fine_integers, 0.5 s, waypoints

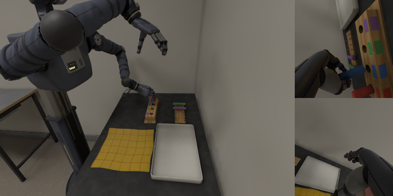R 506 54 524, 0 0 -100, 100 0 0, 96, tips 15 -12 123, 21 106 124, 4 106 125, -13 107 122, -28 104 102. L 397 358 115, 44 65 -62, -83 56 0, 9, tips 16 -30 124, 15 -62 125, 7 -45 63, -10 -43 56, -22 -42 52. Camera 714 -588 685, -31 81 -50, 95 32 -7
50604,5361,52430,22217,22212,-13,9600,1492,-1201,12307,2112,10563,12425,394,10632,12533,-1256,10667,12163,-2816,10434,10224,39707,35808,11487,-10735,20211,5266,876,1555,-2977,12396,1537,-6228,12537,679,-4479,6331,-993,-4265,5608,-2210,-4169,5162

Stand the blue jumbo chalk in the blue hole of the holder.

50612,5364,52423,22216,22211,-8,9600,1492,-1200,12307,2112,10562,12425,393,10631,12533,-1256,10666,12164,-2816,10434,10224,40495,36752,9512,-10697,20088,5278,0,1640,-3671,12299,1640,-5496,12347,592,-4487,6320,-1065,-4232,5627,-2177,-4166,5187
